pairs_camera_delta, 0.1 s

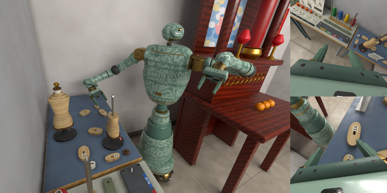R -386 46 1311, 59 80 3, -42 34 -84, 108. L 306 -36 732, -56 78 -26, -74 -34 58, 67. Base. Camera 1485, 8 -91 -42

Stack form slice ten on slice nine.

R: position x=+0 y=+0 z=+0 rotation rx=+0.0 ry=+0.0 rz=+0.0 | base forward=+4 left=-2 turn_left=+0.0
